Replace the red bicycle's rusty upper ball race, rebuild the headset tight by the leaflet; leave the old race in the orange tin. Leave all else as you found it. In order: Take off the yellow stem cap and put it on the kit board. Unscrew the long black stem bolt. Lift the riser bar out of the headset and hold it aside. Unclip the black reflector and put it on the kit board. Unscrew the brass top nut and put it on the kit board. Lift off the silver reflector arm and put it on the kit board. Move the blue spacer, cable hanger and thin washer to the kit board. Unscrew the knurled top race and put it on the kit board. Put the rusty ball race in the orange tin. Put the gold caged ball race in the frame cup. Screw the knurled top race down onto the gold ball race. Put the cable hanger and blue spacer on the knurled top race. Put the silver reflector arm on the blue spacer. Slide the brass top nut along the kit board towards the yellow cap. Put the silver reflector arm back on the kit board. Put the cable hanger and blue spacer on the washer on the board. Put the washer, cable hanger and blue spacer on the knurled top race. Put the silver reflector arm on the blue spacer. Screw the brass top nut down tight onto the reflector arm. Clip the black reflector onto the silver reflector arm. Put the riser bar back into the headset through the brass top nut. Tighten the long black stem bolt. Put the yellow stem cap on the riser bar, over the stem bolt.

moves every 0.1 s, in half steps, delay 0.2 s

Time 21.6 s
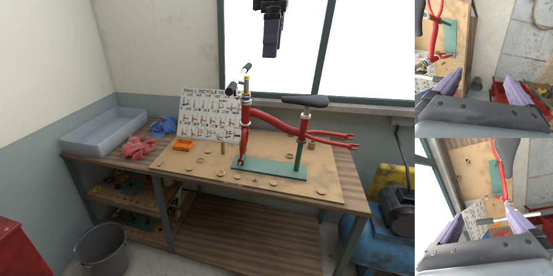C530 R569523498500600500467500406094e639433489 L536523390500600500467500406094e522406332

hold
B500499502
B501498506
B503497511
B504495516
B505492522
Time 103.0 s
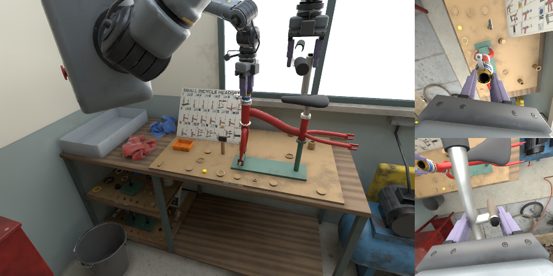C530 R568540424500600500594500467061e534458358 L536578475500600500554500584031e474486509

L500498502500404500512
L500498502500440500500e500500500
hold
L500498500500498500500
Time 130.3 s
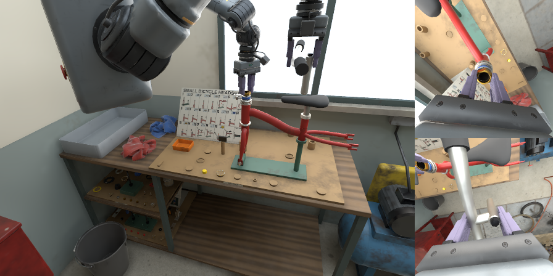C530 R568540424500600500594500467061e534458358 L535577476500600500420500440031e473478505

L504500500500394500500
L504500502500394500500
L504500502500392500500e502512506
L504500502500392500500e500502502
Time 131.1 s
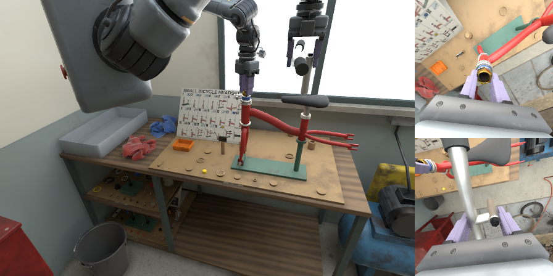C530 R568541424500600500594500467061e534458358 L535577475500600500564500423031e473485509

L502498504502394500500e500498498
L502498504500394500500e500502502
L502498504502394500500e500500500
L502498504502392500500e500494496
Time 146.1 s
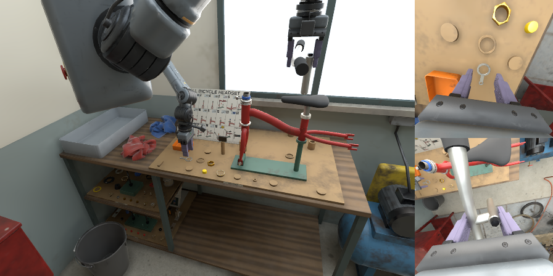C530 R568540424500600500594500467061e533458358 L467653492500600500467500406050e436537542

L528396495
L528396495500500502497
L528396495
L528396495
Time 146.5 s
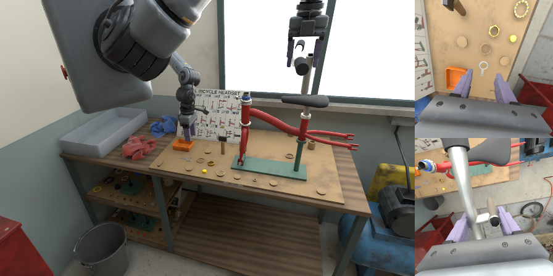C530 R568540424500600500594500467061e533458358 L473630491500600500467500406050e438524545

L528396495e516432497
Re500500500 L528396495e516420495
L530394493e517406489
L528396493e513400483
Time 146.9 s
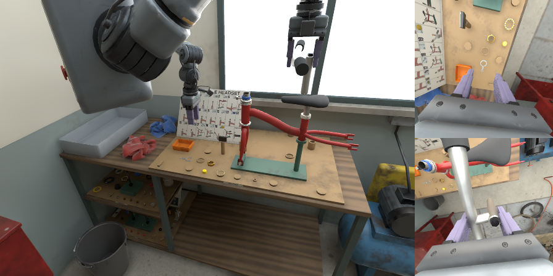C530 R568540424500600500594500467061e533458358 L479607490500600500467500406047e440509544

L528396495e505396478
L528398495e497406478
L538402492500500500500e501408468
L551410488500500500497e510424464
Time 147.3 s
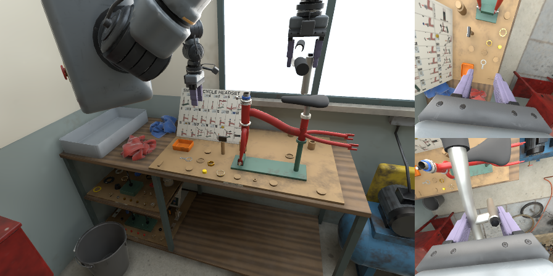C530 R568540424500600500594500467061e534458358 L485584488500600500467500406047e441487540

L571428483e530450459
L589450478e550472454
L599472474e564486447
L603490475
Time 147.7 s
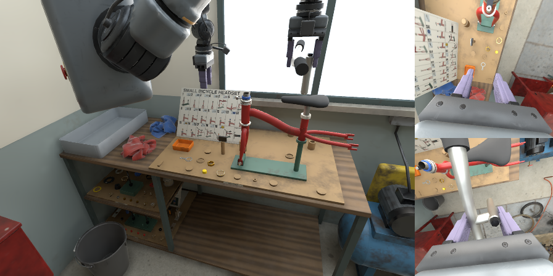C530 R568541424500600500594499467061e533458358 L500568485500600500467500406047e448475531

L605500473
L603504473500500498496
L599510474
L589516478
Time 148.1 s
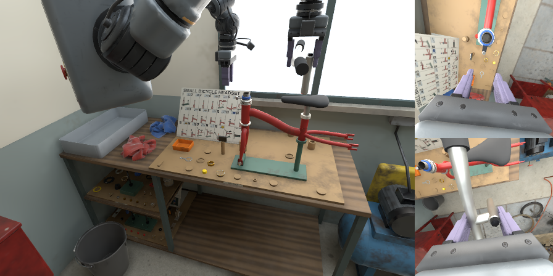C530 R568540424500600500594499467061e533458358 L522567479499600500467500406043e463476517

L559528487
L526538495
L506526500
hold
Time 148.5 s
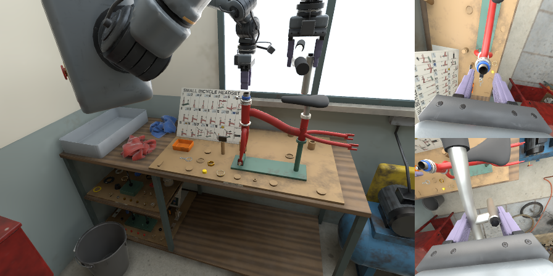C530 R568540424500600500594499467061e534458358 L535573475500600500467500406043e473481508

hold
hold
hold
hold
hold
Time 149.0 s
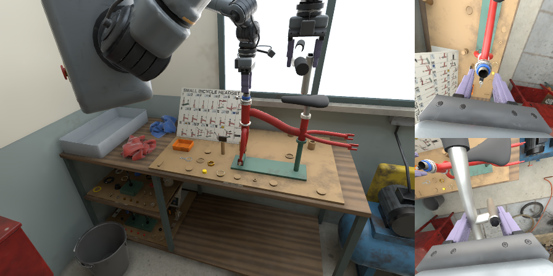C530 R568540424500600500594500467061e533458358 L535574475500600500467500406043e473482508

L500520502
L502540502
L500540502
L502528500
L502520500
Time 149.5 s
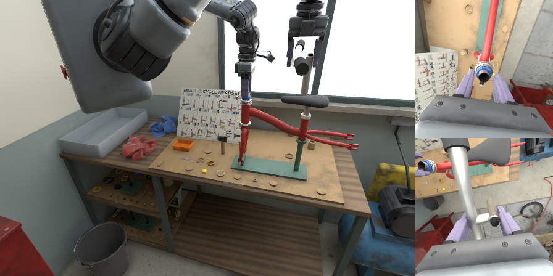C530 R568540424500600500594500467061e534458358 L535580475500600500467500406043e474485509

L500516500
L500510500
hold
L502500500500500500460
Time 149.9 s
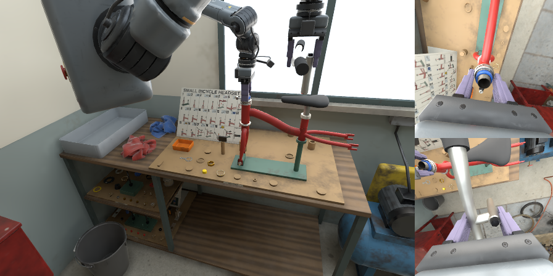C530 R568540424500600500594500467061e534458358 L536584475500600500467500406043e474487509

L500500500500500500460
L500502500500500500460
L500502500500500500461
hold
hold
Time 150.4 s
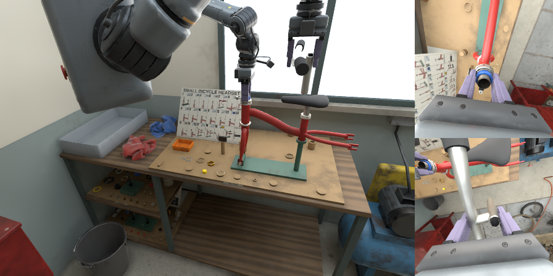C530 R568540424500600500594500467061e533458358 L536584475500600500467500406035e474487509

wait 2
L502482500
L502464500
L502452500
L498450502e488466497
L486450509e480462507
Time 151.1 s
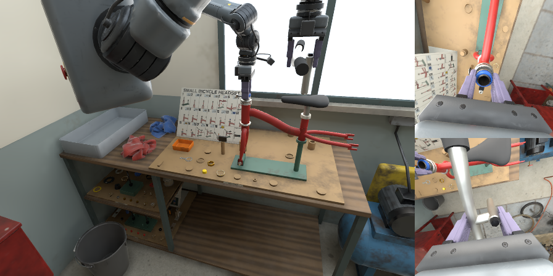C530 R568540424500600500594500467061e533458358 L536579475500600500467500406035e473484508

L469452521
L440470535
L418490548
L410502554
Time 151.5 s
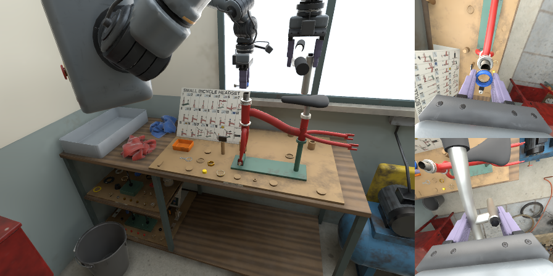C530 R568540424500600500594500467061e534458358 L531568478501600500467500406035e466477515

L410510554
L418528550
L426550547
L442574537e466534539
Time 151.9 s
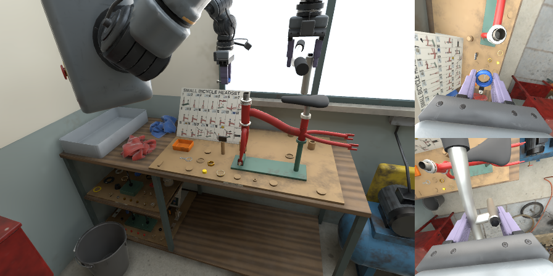C530 R568540424500600500594500467061e534458358 L511570490501600500467500406035e450477530

L461590530
L475598523
L481602519
L483602517
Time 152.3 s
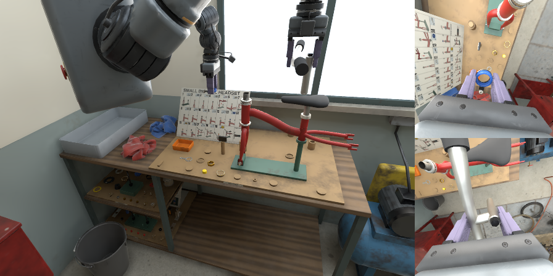C530 R568540424500600500594500467061e534458358 L500587498500600500467500406035e446487538

L483602517
L485602517e501572512
L483602517e498580510
L483602517e494580510
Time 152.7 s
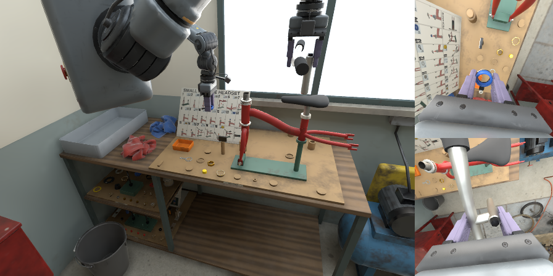C530 R568540424500600500594499467061e534458358 L496610502500600500467500406035e447502540

L483602517e490582506
L487602517
L489602514e494576494
L492600508e492580490
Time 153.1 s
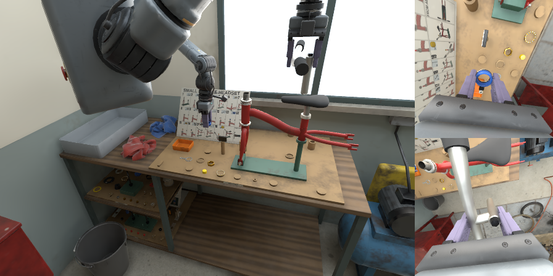C530 R568540424500600500594499467061e533458358 L492632506500600500467500406035e446519541

L496594504
L502574502
L504552500
L500526500
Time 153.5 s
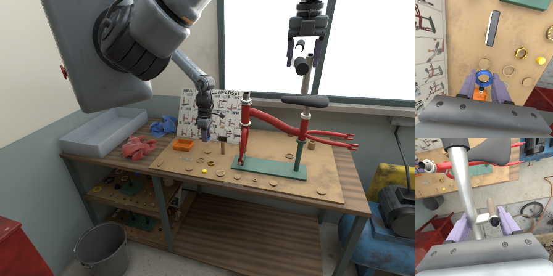C530 R568540424500600500594500467061e534458358 L490654508500600500467500406035e446534538

hold
hold
hold
L502500500
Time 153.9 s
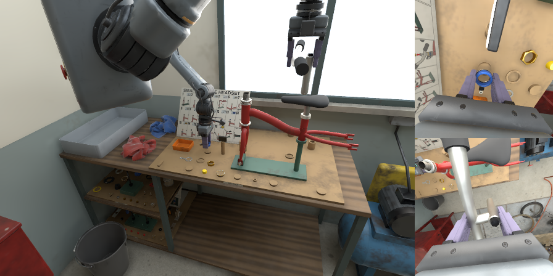C530 R568540424500600500594500467061e534458358 L490659507500600500467500406035e447536537

hold
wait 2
L502514498
L502528498
L502530496
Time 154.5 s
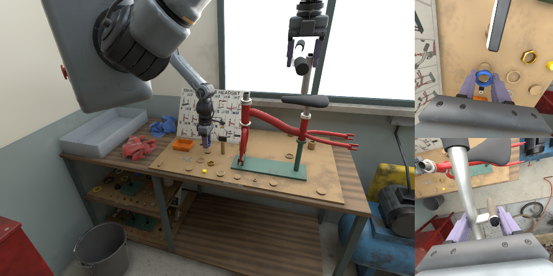C530 R568540424500600500594500467061e534458358 L491660508500600500467500406035e447537536

L504524498
L502520500
L502514500500500500512
L500508500
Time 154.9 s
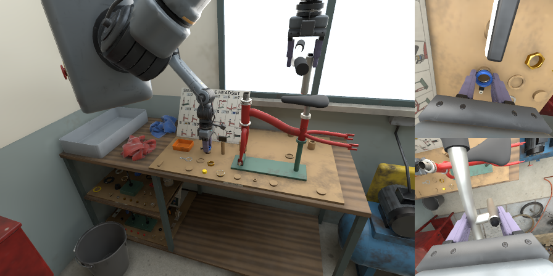C530 R568540424500600500594499467061e534458358 L491666507500600500467500406035e448541534

hold
hold
hold
hold
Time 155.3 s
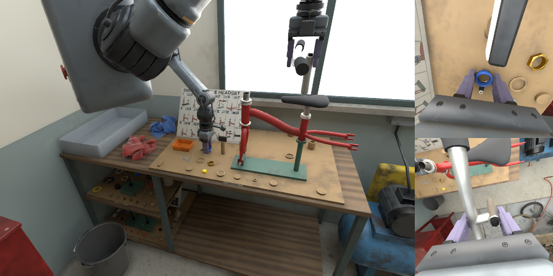C530 R568540424500600500594500467061e534458358 L491667507500600500467500406047e449542533

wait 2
L502476500500508500500
L502450498500518500500
L506424498500526500500
L508408494500532500500
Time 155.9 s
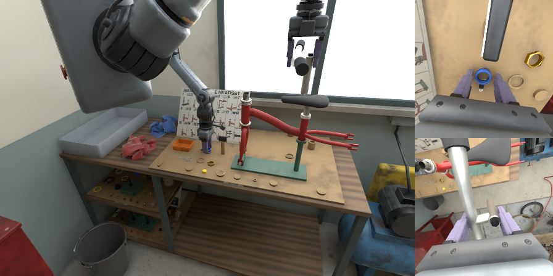C530 R568540424500600500594500467061e534458358 L491662507500600500460500408047e448538535

L513398489500536500500e493438522
L513396487500538502503e489444520
L513396487500538502500e497442512
L515394487500538500500e504434506
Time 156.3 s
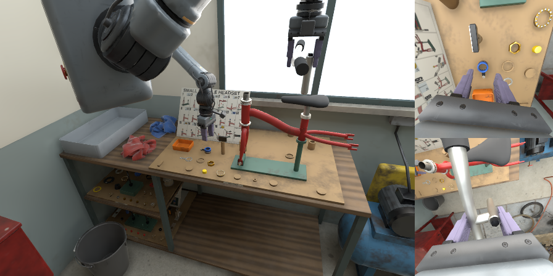C530 R568540424500600500594500467061e534458358 L493640505500600500438500422047e447525540

L517394487500538500500
L515396487500538502500
L515396485500538502500
L515396485500538502500
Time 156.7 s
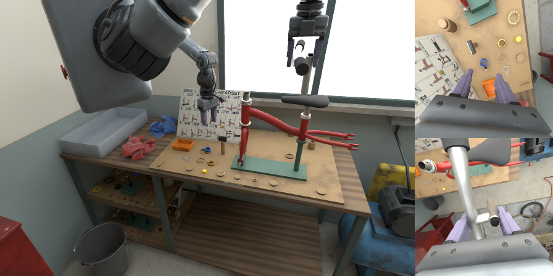C530 R568540424500600500594500467061e534458358 L496617502501600500418501443050e447510541

L515396485500538502500
L515396487500538500500e499430488
L517396485500538500500e497426486
L519398485500538502503e501414474
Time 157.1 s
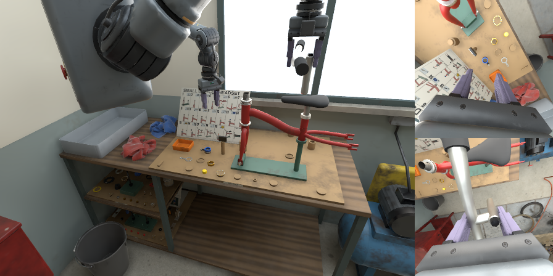C530 R568540424500600500594500467061e534458358 L499594498501600500405501469050e446495540

L531404477500542502500e512420464
L545414470500544500500e524440459
L564438459498544500500e544460450
L580460450500544500500
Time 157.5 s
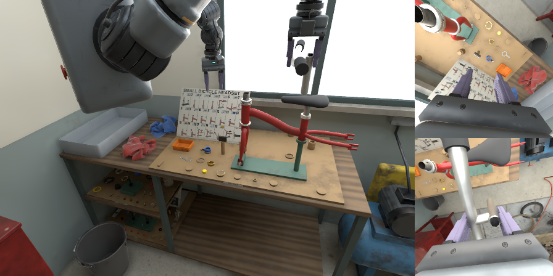C530 R568540424500600500594499467061e534458358 L506573493500600500400500500053e448479533

L588482446500542500500
L590496446500540500500
L588508450500536500500
L580516456500532500500
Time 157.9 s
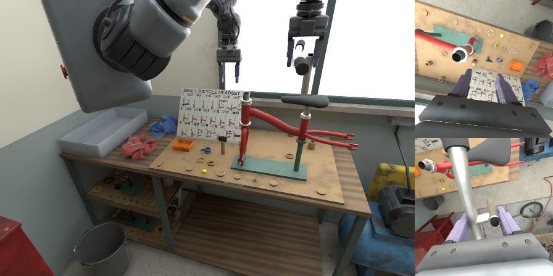C530 R568540424500600500594499467061e534458358 L524567482500600500405500532053e463476518

L551528470500520498500
L521536489500508498500
L504526500
hold
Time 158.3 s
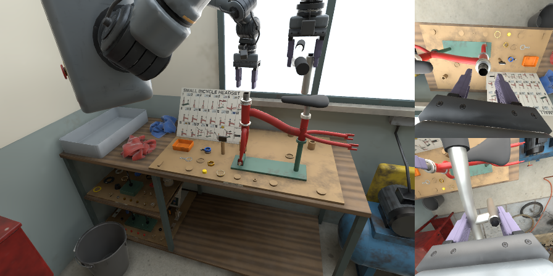C530 R568540424500600500594500467061e534458358 L536573475500600500412500547053e472480507

hold
L500500500
hold
hold
hold
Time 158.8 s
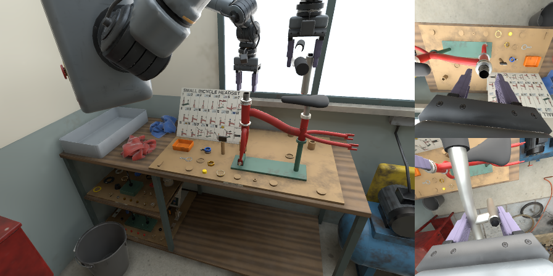C530 R568540424500600500594500467061e534458358 L536574475500600500412500547053e473480507

L500520500
L500540500
L500544500
L502536502
L502526502
